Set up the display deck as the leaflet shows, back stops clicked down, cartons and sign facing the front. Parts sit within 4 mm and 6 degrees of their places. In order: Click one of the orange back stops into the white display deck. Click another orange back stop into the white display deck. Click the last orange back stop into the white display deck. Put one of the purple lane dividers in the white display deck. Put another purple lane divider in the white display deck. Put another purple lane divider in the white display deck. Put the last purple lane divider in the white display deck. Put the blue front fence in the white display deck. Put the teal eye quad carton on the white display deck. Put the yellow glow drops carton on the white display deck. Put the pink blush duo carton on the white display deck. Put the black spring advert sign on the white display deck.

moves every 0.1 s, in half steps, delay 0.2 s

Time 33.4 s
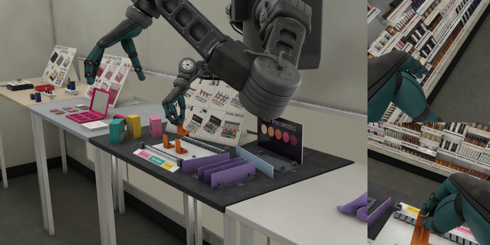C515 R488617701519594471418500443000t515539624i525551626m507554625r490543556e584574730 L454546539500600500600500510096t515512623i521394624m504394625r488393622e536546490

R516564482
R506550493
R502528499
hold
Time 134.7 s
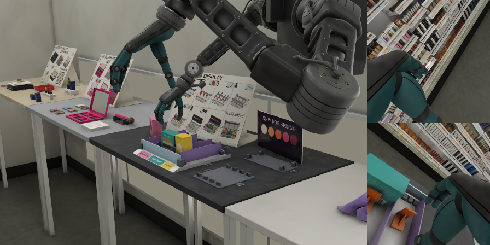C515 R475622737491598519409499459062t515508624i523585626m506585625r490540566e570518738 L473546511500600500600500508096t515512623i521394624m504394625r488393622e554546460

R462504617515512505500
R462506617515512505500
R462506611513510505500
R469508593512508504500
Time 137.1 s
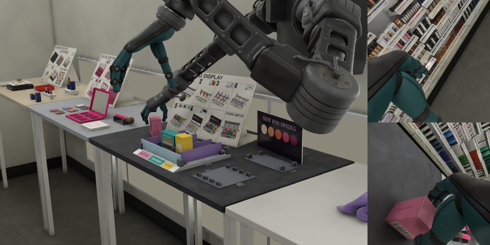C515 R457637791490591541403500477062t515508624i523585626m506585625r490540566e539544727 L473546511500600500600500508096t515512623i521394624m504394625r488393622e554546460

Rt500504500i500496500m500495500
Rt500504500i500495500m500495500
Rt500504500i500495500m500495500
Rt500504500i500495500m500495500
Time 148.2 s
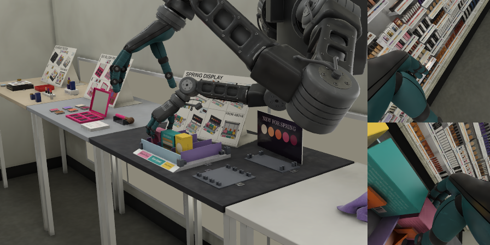C515 R466633725475590537417500444056t515511624i524582625m506582625r490540565e578590689 L473546511500600500600500508096t515512623i521394624m504394625r488393622e554546460

R503480501t500512500i500488500m500488500
R508458503
R527440508500502500500t500511500i500488500m500488500
R551436513500504500500t500499500i500499500m500499500
R580452521499508498500t500504499i499495499m500497498r500500499e562490492
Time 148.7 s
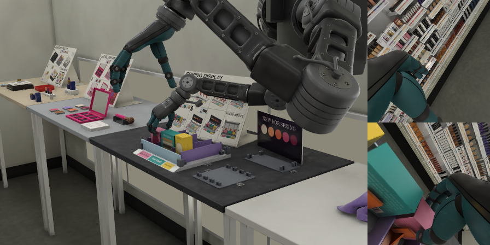C515 R467629726475590537417500444040t515519625i524573626m506574626r490540566e579590690 L473546511500600500600500508096t515512623i521394624m504394625r488393622e554546460

R599472524499510498500t501508498i499492498m500495498r500500497e573490478
R605488524499510498500t501511498m500494499e581488471
R610496524498510501500t500502501i500496501m500497501r500500501e583482465
R613500527498510501500t499500501i500499501m500498501r500500503e585474465
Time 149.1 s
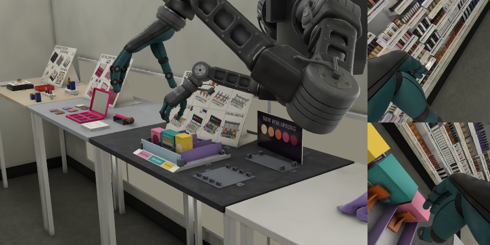C515 R482619729477590538414500448030t515524624i523569625m506569624r490540565e591588688 L473546511500600500600500508096t515512623i521394624m504394625r488393622e554546460

R611502528500510500500i500501500m500499500e595452484
R608504525499510498500t500509498i500496499m500495499r500500499e603430503
R606506525499510498500t500502500i500498500m500499500r500500499e589436491
R596512523500510500500t501506498i500496499m500497499r500500498
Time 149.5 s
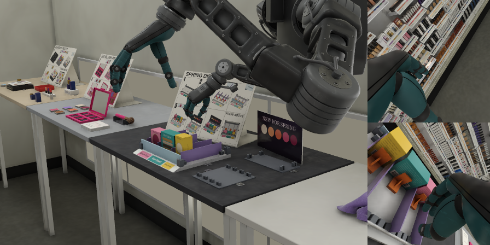C515 R505618734480590539411499455022t515528624i523565625m506565625r490540566e610581682 L473546511500600500600500508096t515512623i521394624m504394625r488393622e554546460

R583520517500508500500t500496501i500502501m500502501r500500501
R557528513
R532530508500502500500
R512520504
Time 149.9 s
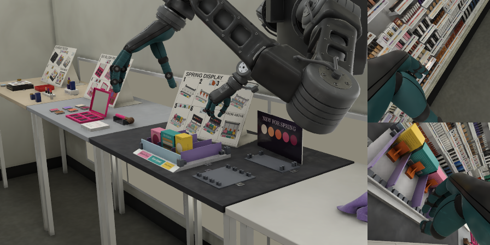C515 R526621739483590540408500461014t516533623i523562625m506562624r490540565e625571677 L473546511500600500600500508096t515512623i521394624m504394625r488393622e554546460

hold
hold
hold
B500500501
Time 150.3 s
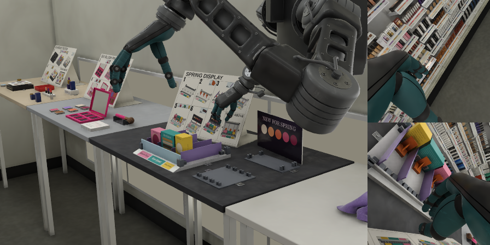C515 R530625740483590540408500462020t515529624i523564626m506564625r490540566e626571675 L473546511500600500600500508096t515512623i521394624m504394625r488393622e554546460

B497506506
B491517514
B483530524
B476540533
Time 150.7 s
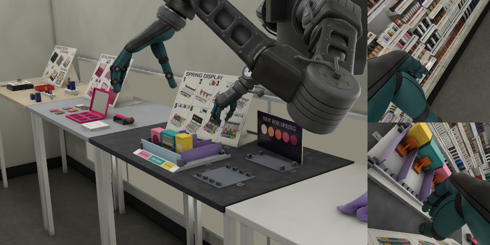C515 R529625740483590540408500461020t515529624i523564626m506564625r490540566e626571675 L474546510500600500600500508096t515512623i521394624m504394625r488393622e556546459

B473549540
B472555544
B473557545
B476555543
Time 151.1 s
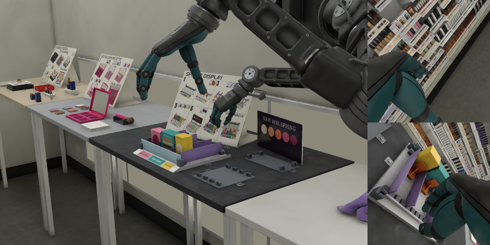C515 R527625720480590538412500453020t515529624i523564626m506564625r490540566e629571664 L492546486500600500599500517096t515512623i521394624m504394625r488393622e578546443

B480550539
B485541533
B490530524
B495517514
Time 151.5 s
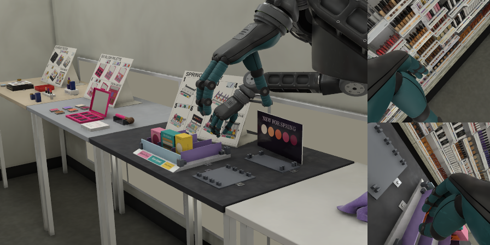C515 R525625688475590535418500442020t515529624i523565626m506564626r490540566e633571646 L520546453500600500596500529096t515512623i521394624m504394625r488393622e610546421

hold
hold
hold
hold
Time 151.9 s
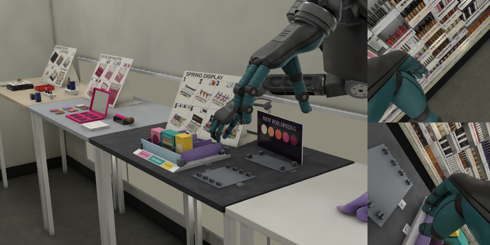C515 R524625676473590534421500438020t515529624i523565626m506564626r490540566e634571640 L530546441500600500594500534096t515512623i521394624m504394625r488393622e622546414

hold
hold
hold
R517494510500502500500
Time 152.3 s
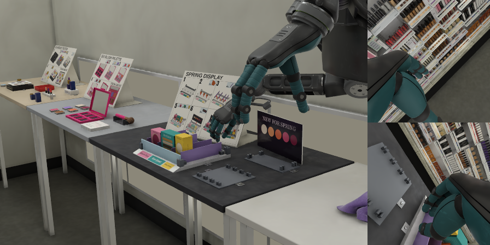C515 R524625677473590534421500439020t515529624i523565626m506564626r490540566e633571640 L530546442500600500594500534096t515512623i521394624m504394625r488393622e621546414

R539488521500504500500
R566480533500506500500
R582474542498508501500
R594470550498510501500
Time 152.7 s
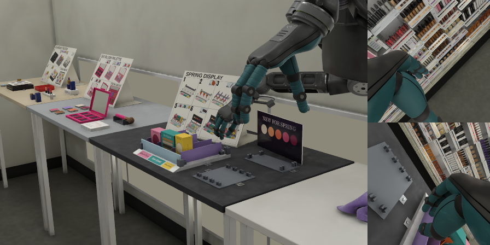C515 R529623680474590535420500440020t515529624i523565626m506564626r490540566e636569639 L530546442500600500594500534096t515512623i521394624m504394625r488393622e621546414

R599470552499510498500e552440485
R601470551499510498500e555420497
R601468556500510500500
R600468554500512500500e528470469
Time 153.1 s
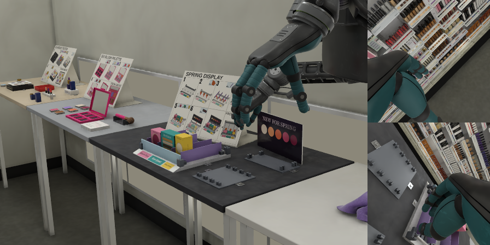C515 R549617690477590536416500446020t515529624i523565626m506564626r490540566e646560635 L530546441500600500594500534096t515512623i521394624m504394625r488393622e621546414

R596472549497510499500e518490464
R592480549497510499500e511494474
R584486545500510500500e508496482
R561502533e504502488
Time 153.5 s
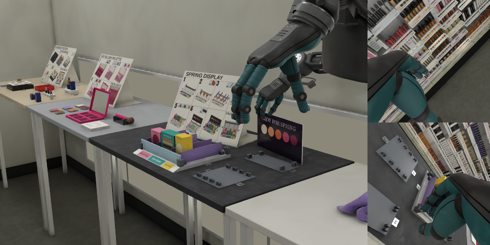C515 R570611701479591537412499452020t515529624i523565626m506564626r490540566e653551630 L530546441500600500594500534096t515512623i521394624m504394625r488393622e621546414

R538516519500504500500
R515514509
hold
hold
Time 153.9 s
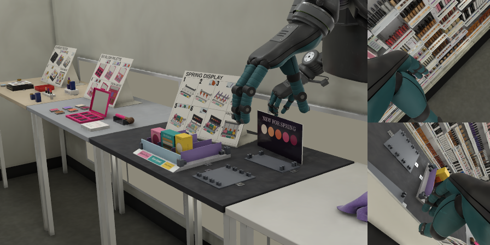C515 R582611707481591537410499456020t515529624i523565626m506564626r490540566e654551627 L530546442500600500594500534096t515512623i521394624m504394625r488393622e621546414

hold
R499518503e499496509
R499536507501500497500e498494516
R499542507e495498515
R501538502e496502510
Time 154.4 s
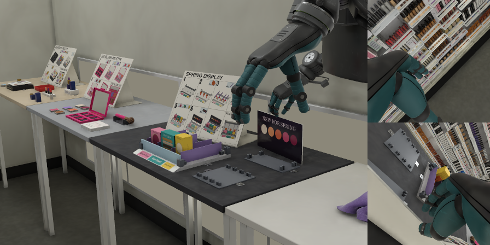C515 R582613707481591537410499456020t515529624i523565626m506564626r490540566e654551627 L530546442500600500594500534096t515512623i521394624m504394625r488393622e621546414

R500524500e498502505
Re501500502
hold
hold
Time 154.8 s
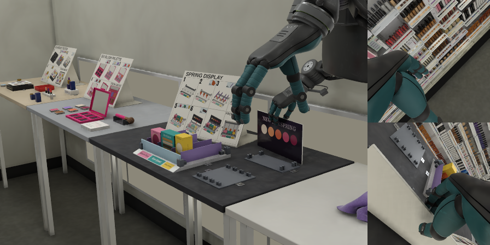C515 R582621708482591538410500456020t515529624i523565626m506564626r490540566e653551630 L530546442500600500594500534096t515512623i521394624m504394625r488393622e621546414

Rt500505500i500494500m500495500
hold
Rt500505500i500493499m500494499
Rt500504500i500493499m500494499
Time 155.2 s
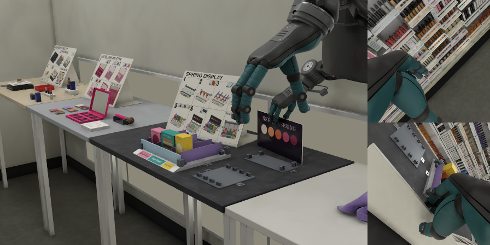C515 R582620708482591538410500456016t515531624i523562626m506562626r490540566e653551630 L530546442500600500594500534096t515512623i521394624m504394625r488393622e621546414

Rt500504500i500494500m500495500
Rt500504500i500495500m500496500
Rt500504500i500496500m500496500
Rt500502499i500498499m500499499
